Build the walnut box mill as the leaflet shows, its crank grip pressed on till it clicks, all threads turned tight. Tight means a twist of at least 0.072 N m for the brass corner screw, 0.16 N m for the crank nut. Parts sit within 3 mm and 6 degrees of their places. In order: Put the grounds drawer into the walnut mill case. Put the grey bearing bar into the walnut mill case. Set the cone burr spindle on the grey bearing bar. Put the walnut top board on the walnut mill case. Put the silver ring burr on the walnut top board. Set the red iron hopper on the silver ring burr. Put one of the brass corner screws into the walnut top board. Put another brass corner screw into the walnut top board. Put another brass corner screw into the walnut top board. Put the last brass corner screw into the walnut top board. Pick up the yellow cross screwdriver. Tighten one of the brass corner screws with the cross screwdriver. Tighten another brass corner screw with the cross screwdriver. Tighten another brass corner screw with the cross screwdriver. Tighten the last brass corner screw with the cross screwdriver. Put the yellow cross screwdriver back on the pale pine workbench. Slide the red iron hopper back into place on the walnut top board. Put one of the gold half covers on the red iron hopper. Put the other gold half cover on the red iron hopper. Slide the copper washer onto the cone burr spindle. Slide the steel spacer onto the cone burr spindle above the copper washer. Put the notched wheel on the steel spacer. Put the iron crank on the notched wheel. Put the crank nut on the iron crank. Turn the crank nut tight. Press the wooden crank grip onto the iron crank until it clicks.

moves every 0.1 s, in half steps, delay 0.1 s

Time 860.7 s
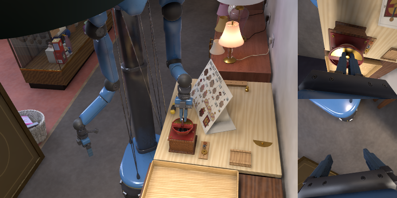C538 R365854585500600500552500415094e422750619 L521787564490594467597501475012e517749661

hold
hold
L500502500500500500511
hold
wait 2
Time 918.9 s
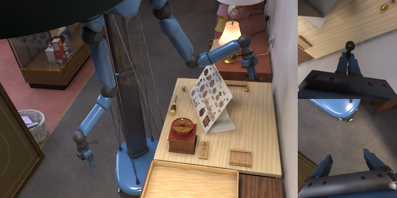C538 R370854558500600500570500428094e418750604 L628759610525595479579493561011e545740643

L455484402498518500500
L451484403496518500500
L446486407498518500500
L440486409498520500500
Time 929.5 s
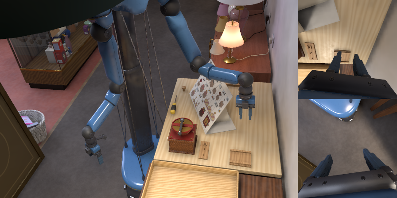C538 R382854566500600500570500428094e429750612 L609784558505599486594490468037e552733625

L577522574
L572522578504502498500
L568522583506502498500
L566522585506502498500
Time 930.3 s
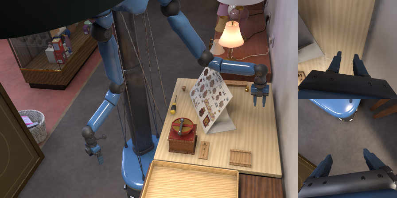C538 R382854566500600500570500428094e429750612 L638794596506600493593492463037e564732638

L539524598504502500500
L533524602504504500500
L529524602504504500500
L525524603504502502500
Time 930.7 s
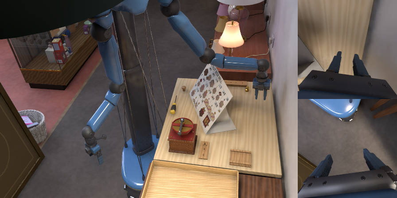C538 R382854566500600500570500428094e429750612 L646799618505600495592493461037e567733647

L517524605504502502500
L513522605504504502500
L505524606504504502500
L501522606504502502500
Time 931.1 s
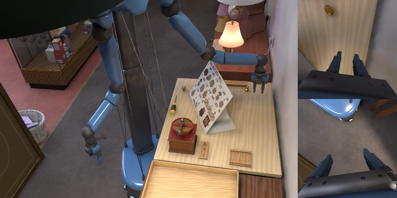C538 R382854566500600500570500428094e429750612 L649804641503600498591496458037e569733656

L493522606504502502500
L485522605504504502500
L477518595502504502500
L474512579502502502500
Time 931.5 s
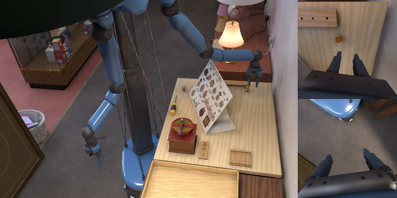C538 R382854566500600500570500428094e429750612 L646809664501600499590499456037e566735664

L477510551
L483508523
L492506506
hold
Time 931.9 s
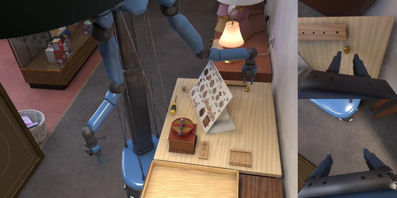C538 R382854566500600500570500428094e429750612 L642810671500600500590500456037e563737667

hold
hold
L500524500
L500546500500502500500
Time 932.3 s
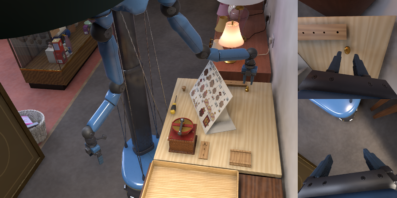C538 R382854566500600500570500428094e429750612 L642812671500600500590500456037e564737667

L502558500
L502558500500500500500
L500548500
L500532500
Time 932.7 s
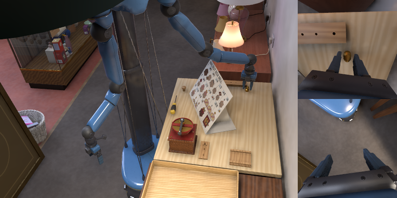C538 R382854566500600500570500428094e429750612 L642824671500600500589500455037e569734667

L500516500
hold
hold
L500500500500500500463
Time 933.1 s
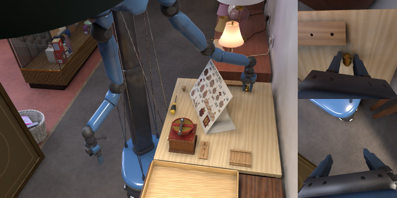C538 R382854566500600500570500428094e429750612 L642826671500600500589500455037e570733667

L500502500
hold
hold
hold
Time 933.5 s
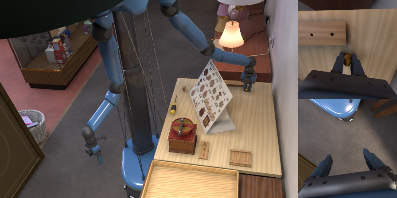C538 R382854566500600500570500428094e429750612 L642826671500600500589500455024e570733667

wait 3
L502492492500496500500
L505484480500490500500
L508478460500478498500
L513472441500468496500
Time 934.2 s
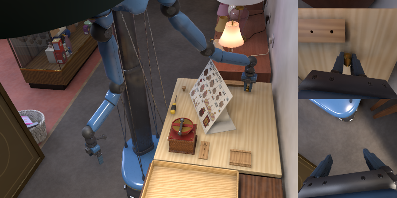C538 R382854566500600500570500428094e429750612 L643824668500600500592500461023e569734665

L516464421498458496500
L516458409496452496500
L515454405496450496500
L511452404496450496500
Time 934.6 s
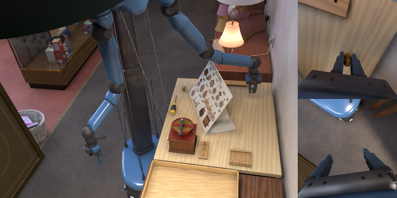C538 R382854566500600500570500428094e429750612 L646815650504600500600496493023e568734657

L505450404494452496500
L501448406494452498500
L495446406494452498500
L491446405492452498500
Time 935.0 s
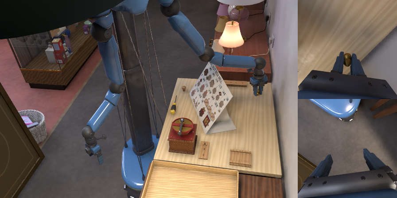C538 R382854566500600500570500428094e429750612 L647804629507600498595493530023e566734649

L485448407492452498500
L478448409492452498500
L472450411490454500500
L466450410490454500500
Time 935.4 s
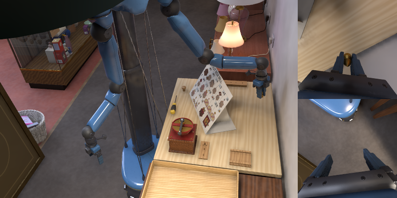C538 R382854566500600500570500428094e429750612 L643792608511599496578494562023e564734642

L460450412490452502500
L454452416488452501500
L448454417488452501500
L442458419488450503500
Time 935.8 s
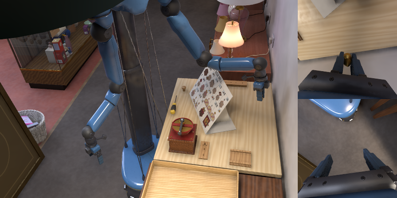C538 R382854566500600500570500428094e429750612 L634781589513599492551500586023e559734636

L436460423488450503500
L429464428488450505500
L421470432486450505500
L415474436486448507500
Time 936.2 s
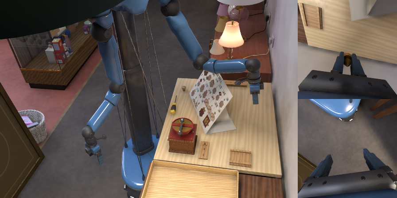C538 R382854566500600500570500428094e429750612 L619772572514598488515510598023e552736630

L411480444486448509500
L406486449486448509500
L402494459486448509500
L403498467485450511500
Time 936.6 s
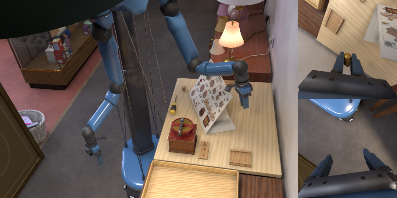C538 R382854566500600500570500428094e429750612 L599768560514598483476520595023e543739629

L421502480488460509500
L446504489492472508500
L474504495
hold
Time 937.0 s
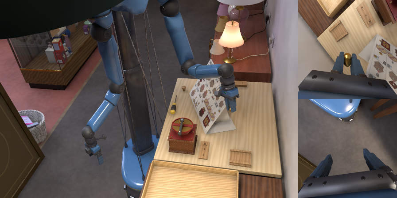C538 R382854566500600500570500428094e429750612 L583768556513597479450525583023e537742631

hold
hold
L500500500500498500500
B496498503
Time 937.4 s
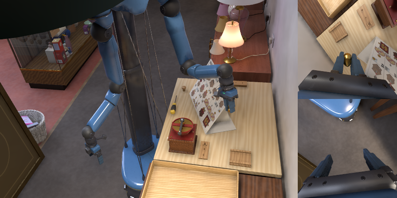C538 R382854566500600500570500428094e429750612 L584768556513597479450525583023e537742631

B489492508
B482485514
B475480519
B470476523
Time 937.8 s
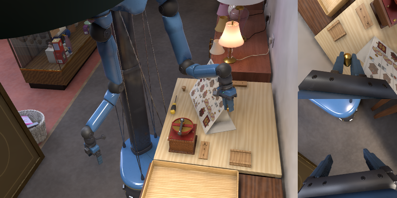C538 R379854566499600500572500431094e422750614 L581769562513597480447524581023e529741637

L492496503 B465472526
B463469528
B462468529
B463469530
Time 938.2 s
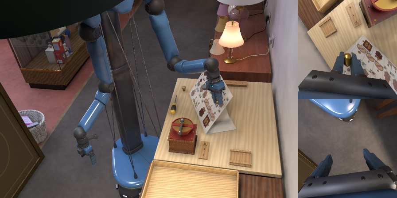C538 R366854566500600500577500437094e406750617 L567768579515597481440525576023e510742650

B465471528
B468473526
B472476522
B477481518
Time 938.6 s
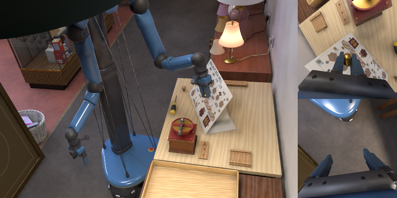C538 R355854564500600500583500444094e391750619 L554768594517597482434525571023e492742660

B483487513
B490493508
hold
hold
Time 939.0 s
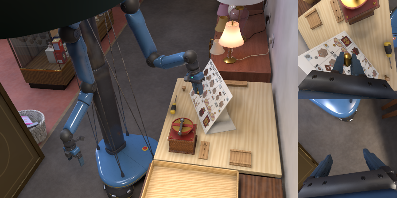C538 R350854564500600500584500446094e386750619 L548768600518597483432525569023e486742663

hold
hold
hold
hold
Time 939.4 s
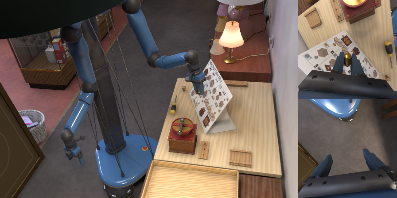C538 R351854564500600500584500446094e386750619 L550769600517597483432524569023e487742663

L479496477501490504500 B500500500
L466496451502476509500
L454498428502462513500
L443498415503454518500
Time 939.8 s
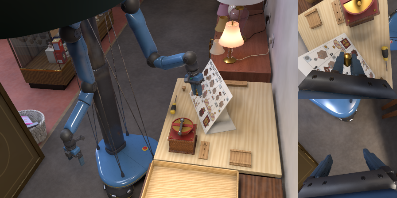C538 R351854564500600500584500446094e386750619 L544767593515598485423521560023e487739656

L434496410503448518500
L432494410506444516500
L434496412506444514500
L437502415506448514500
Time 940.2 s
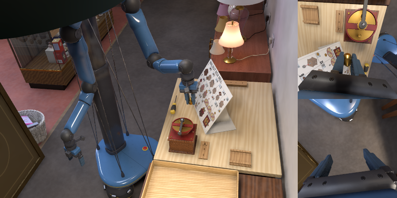C538 R351854564500600500584500446094e386750619 L530767573507600494403508525023e487730640

L447514424505456512500
L459524438504466507500
L476530466503480505500
L493530490
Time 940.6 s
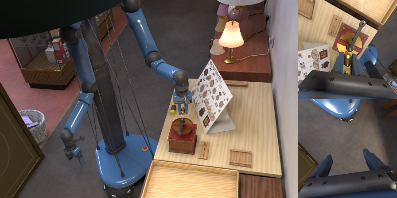C538 R351854564500600500584500446094e386750619 L519770558500600500400500495023e486722630

L501518502
hold
L501500502
L500502500
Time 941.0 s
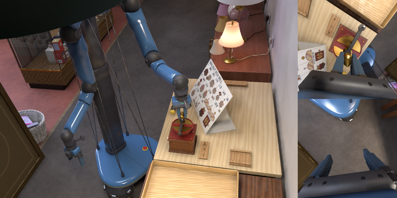C538 R351854564500600500584500446094e386750619 L519773558500600500400500494023e486722630

hold
L498502499501500498500
L498504501
L499508502
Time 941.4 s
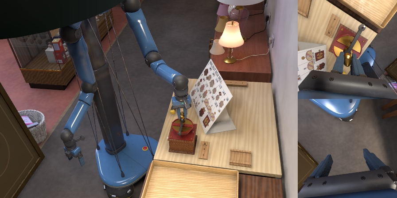C538 R351854564500600500584500446094e386750619 L519774557500600500400500494023e486723630

L500512500
L500512500
L500512500
L500512500
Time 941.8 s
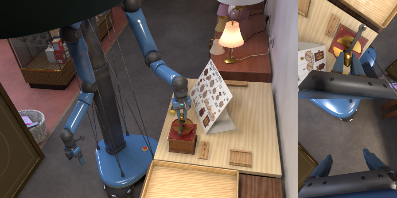C538 R351854564500600500584500446094e386750619 L519776557500600500400500494023e486723630

hold
L499500502
hold
hold
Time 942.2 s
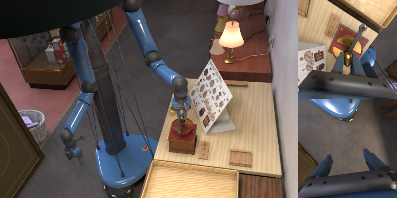C538 R351854564500600500584500446094e386750619 L519776558501600500400501494023e486723630

hold
hold
hold
L500506500500534500500
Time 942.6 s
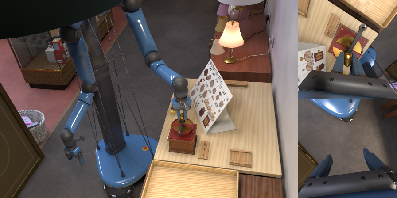C538 R351854564500600500584500446094e386750619 L519776557500600500400500494023e486723630

L500510500500572500500
L500512500500594500500
L500512500500604500500
L500512500500610500500
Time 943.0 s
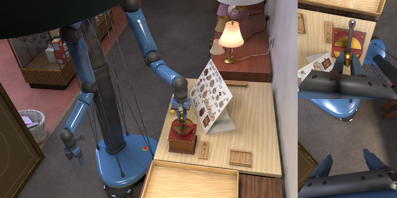C538 R351854564500600500584500446094e386750619 L519776557501600500412501547023e486722630

L502512501500610500500
L502512501501610498500
L502512501501610498500
L502512501501610498500
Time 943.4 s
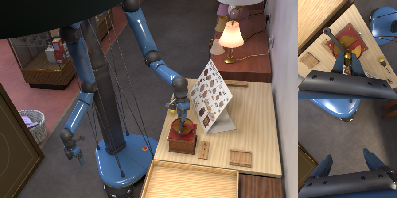C538 R351854564500600500584500446094e386750619 L519776557501600500475500597024e486723630

L502512501501612498500
L502512501501612498500
L502512501502610501500
L502512501502610501500
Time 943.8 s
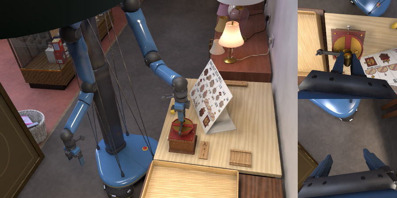C538 R351854564500600500584500446094e386750619 L519776557501600500555500583024e486722630

L500512500501610498500
L500512500501612498500
L502512501501612498500
L502512501501610498500
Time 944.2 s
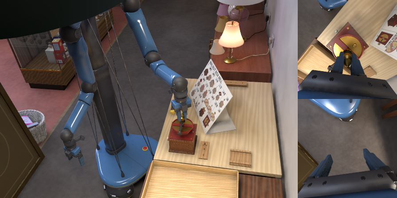C538 R351854564500600500584500446094e386750619 L519777557500600500599500515023e486723630

L502512501501610498500
L502512501501610498500
L502512501501610498500
L500512500501612498500
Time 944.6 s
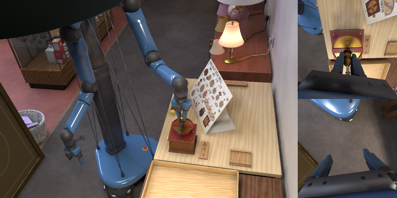C538 R351854564500600500584500446094e386750619 L519777558500600500578500437023e486723630

L500512500501612498500
L500512500501610498500
L500512500501610498500
L500512500501610498500
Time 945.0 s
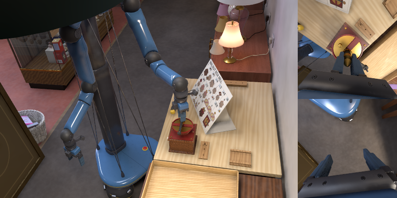C538 R351854564500600500584500446094e386750619 L519777558500600500506500400024e486722630

L500512500500610500500
L500506500500600500500
L500502500500584500510
L500502500500550500500
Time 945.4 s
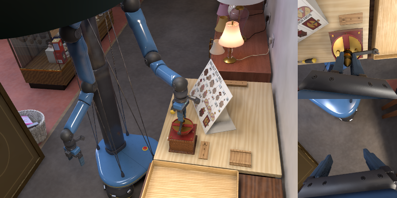C538 R351854564500600500584500446094e386750619 L519777557501600500435500424023e486723630

hold
hold
hold
hold
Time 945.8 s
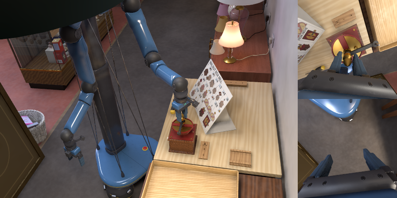C538 R351854564500600500584500446094e386750619 L519777557501600500424500434033e486723630

L500500500500494500500
L500500500500466500500
L500500500500434500500
L500502500498410499500
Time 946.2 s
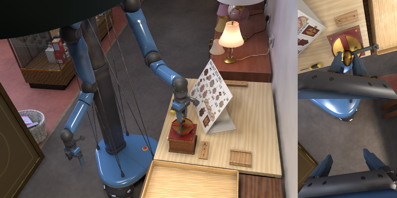C538 R351854564500600500584500446094e386750619 L519777557501600500444500417033e486723630

L500502500498396499500
L500500500500392500500
L500500500500390500500
L500502500500390500500
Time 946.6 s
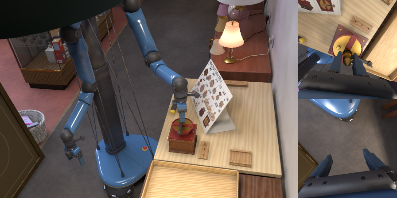C538 R351854564500600500584500446094e386750619 L519776557501600500521500402033e486723630

L500502500499390502500
L500500500498392499500
L499500502498392499500
L499500502500390500500
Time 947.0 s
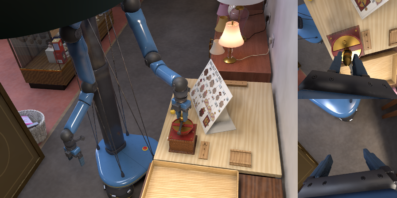C538 R351854564500600500584500446094e386750619 L519776557501600499586499450033e486723631

L500500500499390502500
L500500500499390502500
L500502500500390500500
L500502500500390500500
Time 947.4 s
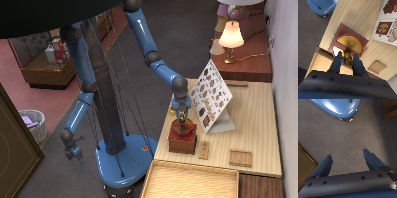C538 R351854564500600500584500446094e386750619 L519776557501600500595499531033e486723630

L500500500498392499500
L500500500498392499500
L499500502500392500500
L499500502499390502500
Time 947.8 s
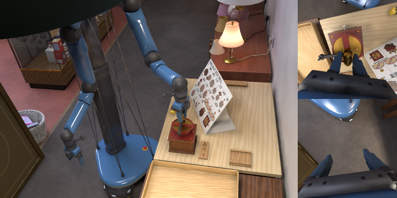C538 R351854564500600500584500446094e386750619 L519776557501600500541499591033e486723630

L500500500498390501500
L500502500498390499500
L500502500500392500500
L500500500500392500500
